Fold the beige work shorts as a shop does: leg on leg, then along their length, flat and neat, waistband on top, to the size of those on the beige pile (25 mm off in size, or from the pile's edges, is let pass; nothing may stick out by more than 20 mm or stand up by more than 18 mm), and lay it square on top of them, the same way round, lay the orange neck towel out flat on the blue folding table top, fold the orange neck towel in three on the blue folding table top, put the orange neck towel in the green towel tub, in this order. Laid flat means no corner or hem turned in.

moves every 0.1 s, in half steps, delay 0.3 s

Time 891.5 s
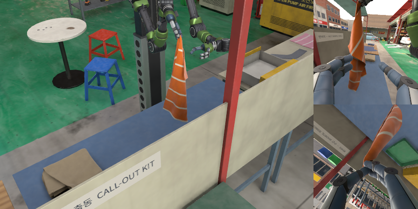C537 R526675644533577445524549584000t500501641i512504646m488513644e495720717 L559729692429503429429500571060t500539646i512462646m488462647e572733797

R501498502522500513500
R501500502520500511500
R499498502517500510500
R499498504515500508500
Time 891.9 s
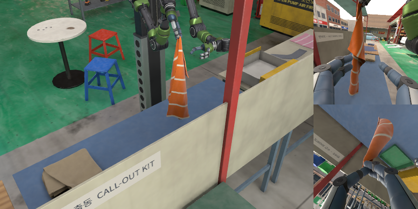C537 R526676644526586456520539590000t500501641i512504646m488513644e498714712 L559729692429503429429500571060t500539646i512462646m488462647e572733797

R499498504513500509500
hold
R501498504505500505500
hold
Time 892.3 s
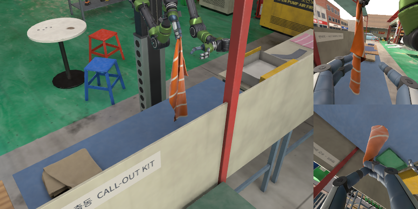C537 R525676644522591465518531593000t500501641i512504646m488513644e500710709 L559729692429503429429500571060t500539646i512462646m488462647e572733797

R499498502
hold
hold
hold
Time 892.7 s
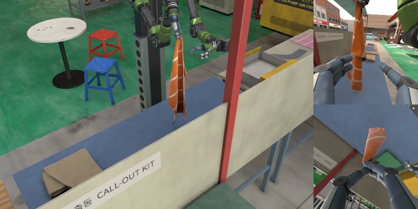C537 R526676644519593468517529594000t500501641i512504646m488513644e501709708 L559729692429503429429500571060t500539646i512462646m488462647e572733797

hold
hold
hold
hold
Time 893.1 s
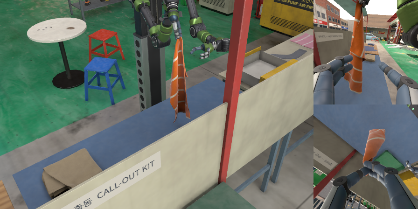C537 R525676644519593468517529594000t500501641i512504646m488513644e501709708 L559729692429503429429500571060t500539646i512462646m488462647e572733797

hold
hold
hold
hold
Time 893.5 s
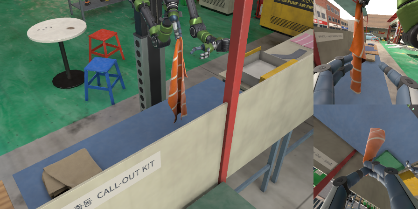C537 R525676644519593468517529594000t500501641i512504646m488513644e501709708 L559729692429503429429500571060t500539646i512462646m488462647e572733797

hold
hold
hold
Rt500523484
